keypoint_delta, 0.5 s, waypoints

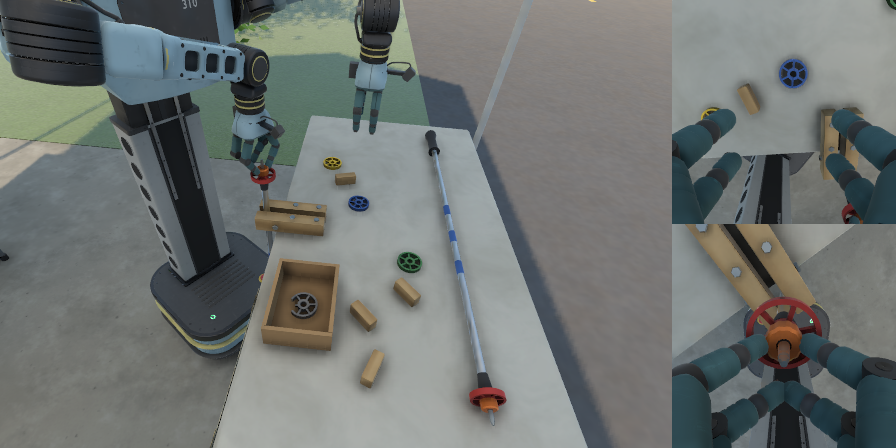R -156 472 686, 0 100 0, -63 0 -77, 19, tips 18 -18 130, 19 18 130, -19 5 125, -19 -5 125. L 93 390 773, 0 100 0, -17 0 -99, 67, tips 19 41 131, 19 -42 131, -19 -41 131, -19 41 131. Base. Camera 1399, 4 69 72, 100 -6 0

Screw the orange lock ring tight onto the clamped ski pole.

R508500504498500479502500521t500527487i500462477m500477485r500523485 L500500500499500495501500504t500500500i500500500m500500500r500501500 B500500500
